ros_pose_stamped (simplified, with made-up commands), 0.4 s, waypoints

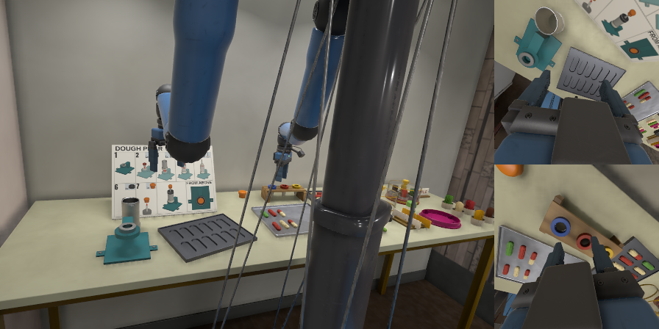R 437 -571 890, 0 0 -100, 22 -98 0, 52. L 512 5 1017, 0 0 -100, 0 -100 0, 94. Base. Camera -291 566 1298, 62 -74 -26, -75 -65 9
right_pose: {position: {x: 0.4373, y: -0.5712, z: 0.8896}, orientation: {x: 0.994, y: 0.108, z: -0.002, w: 0.002}}
right_gripper: {position: 0.0521}
left_pose: {position: {x: 0.5116, y: 0.0053, z: 1.0172}, orientation: {x: 1.000, y: 0.000, z: -0.001, w: 0.001}}
left_gripper: {position: 0.0940}
base: {forward: 0.0000, left: 0.0000, turn_left: 0.000}

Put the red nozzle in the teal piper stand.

right_pose: {position: {x: 0.4249, y: -0.5890, z: 0.8649}, orientation: {x: 0.994, y: 0.108, z: -0.002, w: 0.001}}
left_pose: {position: {x: 0.5116, y: 0.0052, z: 1.0171}, orientation: {x: 1.000, y: 0.000, z: -0.001, w: 0.000}}
